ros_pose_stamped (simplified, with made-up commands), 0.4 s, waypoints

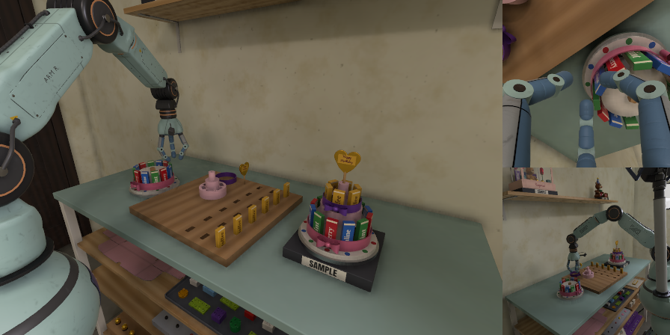R 543 208 995, 1 -2 -100, -39 92 -2, 35, tips 0 -26 147, 22 13 147, -22 13 146. Base. Camera -73 -555 1286, 79 51 -34, 55 -84 0
pose: {position: {x: 0.5429, y: 0.2079, z: 0.9948}, orientation: {x: -0.202, y: 0.979, z: -0.011, w: 0.005}}
gripper: {position: 0.0350}
thumb: {thumb_x: 0.0000, thumb_y: -0.0256, thumb_z: 0.1466}
index: {index_x: 0.0217, index_y: 0.0132, index_z: 0.1466}
middle: {middle_x: -0.0220, middle_y: 0.0130, middle_z: 0.1463}
base: {forward: 0.0000, left: 0.0000, turn_left: 0.000}

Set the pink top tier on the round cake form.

pose: {position: {x: 0.5546, y: 0.0513, z: 0.9991}, orientation: {x: 0.026, y: 1.000, z: -0.002, w: -0.003}}
gripper: {position: 0.0351}
thumb: {thumb_x: 0.0000, thumb_y: -0.0257, thumb_z: 0.1466}
index: {index_x: 0.0218, index_y: 0.0132, index_z: 0.1466}
middle: {middle_x: -0.0220, middle_y: 0.0126, middle_z: 0.1468}
